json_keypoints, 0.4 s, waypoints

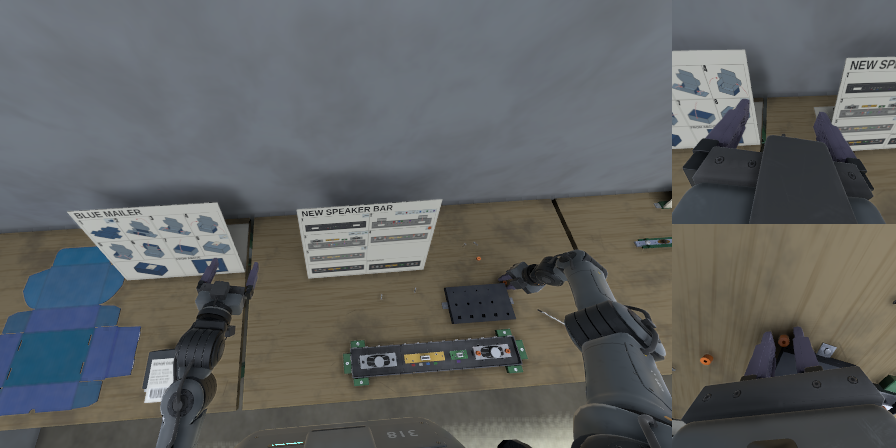R 312 -658 17, 0 0 -100, -86 -50 0, 28. L 371 252 312, 89 -6 -46, -15 -98 -15, 94. Base. Head -4 68. Camera 217 -4 946, 38 -3 -93, -7 -100 0
{"right": {"points": [311.9, -658.6, 137.0, 332.5, -646.3, 17.0, 290.9, -670.5, 17.0]}, "left": {"points": [264.3, 259.7, 366.8, 362.5, 196.3, 303.7, 379.1, 307.8, 320.3]}, "base": [0.0, 0.0, 0.000], "head": [-0.070, 1.185]}

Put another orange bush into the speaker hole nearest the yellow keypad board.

{"right": {"points": [311.8, -658.3, 136.8, 324.5, -650.7, 16.8, 298.5, -665.8, 16.8]}, "left": {"points": [264.1, 259.7, 366.7, 362.2, 196.3, 303.6, 378.8, 307.8, 320.2]}, "base": [0.1, 0.0, 0.000]}
